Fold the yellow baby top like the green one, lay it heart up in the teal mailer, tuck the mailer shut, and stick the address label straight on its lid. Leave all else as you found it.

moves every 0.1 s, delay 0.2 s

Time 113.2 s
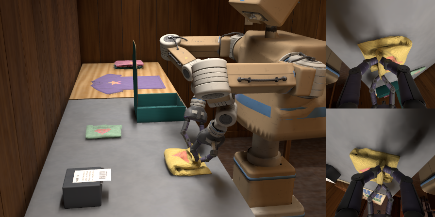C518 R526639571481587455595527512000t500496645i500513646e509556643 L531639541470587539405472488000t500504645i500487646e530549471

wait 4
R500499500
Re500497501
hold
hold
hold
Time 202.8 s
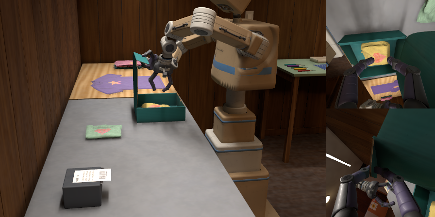C518 R473584714451474417460592495000t500476645i500490640e528581820 L496610672483594529402486487030t500523646i500477646e539526609

R498506499500500503500
R497506499500500503500
R496506499500500503500
R496505499500500503500
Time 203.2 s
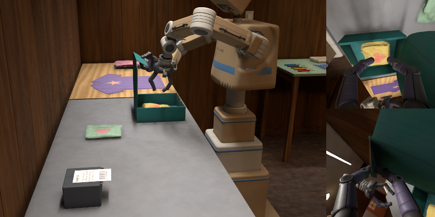C518 R472586714453471417456590494000t500476645i500490640e528584818 L496610672483594529402486487030t500523646i500477646e539526609

R497505499501501503500
R497505499501501503500
R497505499500500502500
R497505499500500502500
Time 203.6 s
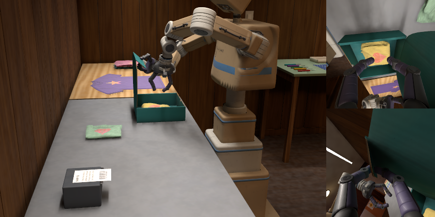C518 R470588714454469417452587493000t500475645i500490640e527586816 L496610672483594529402486487030t500523646i500477646e539526609

R497505499
R498505499501500501500
R499505499501500501500
R500504500
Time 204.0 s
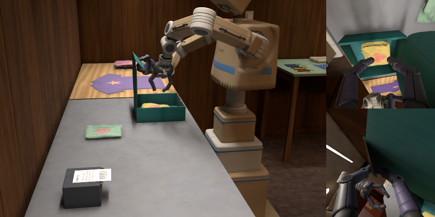C518 R468589714456466417448585493000t500475645i500490640e527587814 L496610672483594529402486487030t500523646i500477646e539526609

hold
Rt500516495i500487491
hold
hold
R503502500501501498500
